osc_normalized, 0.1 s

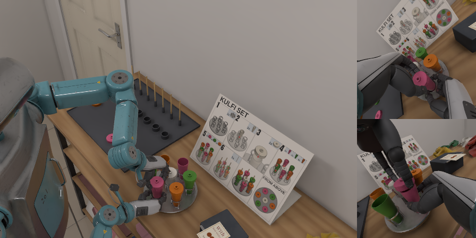R 457 76 67, 31 84 -44, 94 -35 0, 15, tips 16 26 124, 16 68 125, 6 45 63. L 460 79 132, 1 -1 -100, -80 -60 0, 42, tips 14 -17 124, 21 -74 126, 4 -74 125. Base. Camera 463 -661 1083, 7 74 -67, 100 -9 1

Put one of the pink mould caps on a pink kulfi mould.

[0.000, 0.000, 0.000, 0.000, 0.000, 0.000, 0.99, 0.000, 0.000, 0.000, 0.000, 0.000, 0.000, 0.000, 0.000, 0.000, 0.001, 0.003, -0.013, 0.000, 0.000, 0.000, 0.43, 0.000, 0.000, 0.000, 0.000, 0.000, 0.000, 0.000, 0.000, 0.000, 0.000, 0.000, 0.000]
